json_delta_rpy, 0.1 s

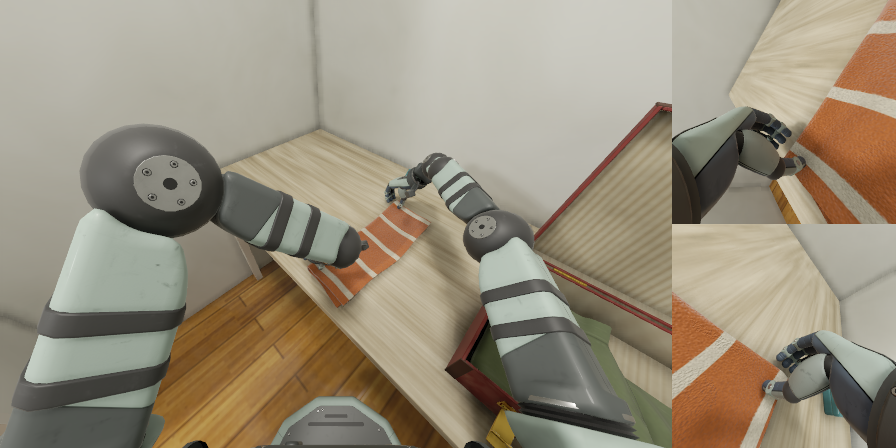R 719 -199 27, -4 -1 -100, 81 59 -4, 31, tips 13 17 104, 17 61 105, 3 61 105, -10 61 102. L 483 52 29, 0 1 -100, -87 -49 -1, 32, tips 13 -17 104, 18 -61 105, 3 -61 105, -11 -61 103. Base. Head 0 46. Camera 136 -1 526, 69 0 -72, 0 -100 0

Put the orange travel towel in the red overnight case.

{"right": {"position": {"x": 0.6, "y": 1.2, "z": 10.6}, "rotation": {"roll": 0.9, "pitch": -1.2, "yaw": 0.0}, "grip": 0.38}, "left": {"position": {"x": 1.2, "y": 0.9, "z": 9.9}, "grip": 0.38}}
